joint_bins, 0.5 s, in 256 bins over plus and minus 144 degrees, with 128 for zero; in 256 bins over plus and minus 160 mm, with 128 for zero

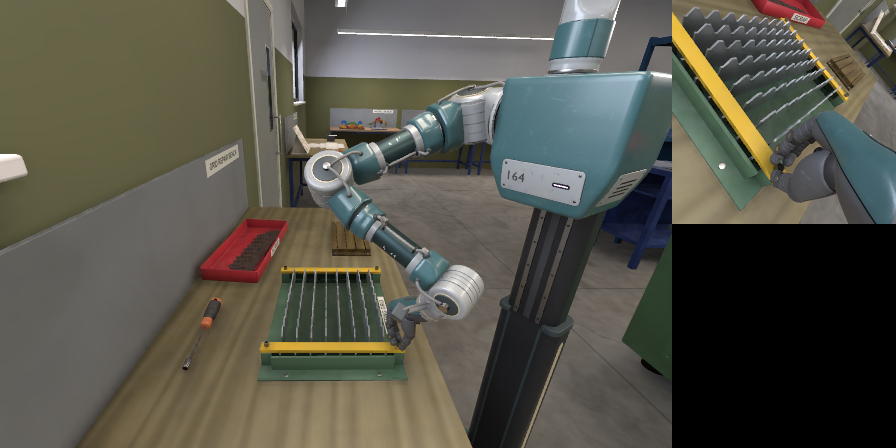R joints 69 18 -124 115 67 -101 -155, 277 -93 59, 1 -2 -100, -9 -100 2, 6, tips 15 36 124, 24 54 126, 6 62 125, -10 40 66, -21 39 59. Torso joints 878. Base. Camera 676 290 553, -48 -79 -38, -86 51 2

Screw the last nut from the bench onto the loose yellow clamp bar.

123 136 140 122 141 133 147 0 129 134 125 126 126 127 128 124 126 128 128 126 129 128 126 128 128 128 128
